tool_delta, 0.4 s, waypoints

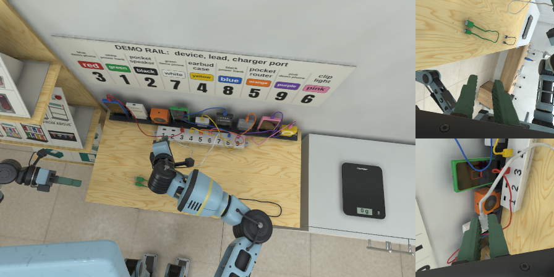R -152 924 281, -8 65 75, 19 75 -63, 11. L -463 948 132, 86 51 -11, 50 -86 -6, 22. Base. Camera 1123, 0 95 30, 100 0 0

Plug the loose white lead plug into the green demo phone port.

R511478513507514440489 L500500500
